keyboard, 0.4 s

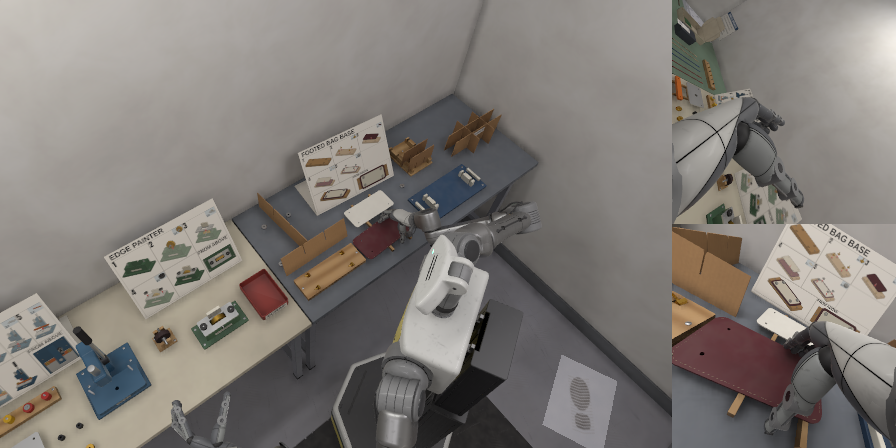R 306 1698 1077, -17 98 -5, -62 -7 78, 104, tips 8 -13 132, 25 114 134, 6 115 134, -11 116 130. L -276 1247 280, -18 -17 97, 98 -2 18, 104, tips 9 10 133, 25 -112 135, 7 -113 135, -11 -113 131. Base. Camera 1735, 4 84 54, 100 -4 0

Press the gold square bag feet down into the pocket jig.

R> r13 w1
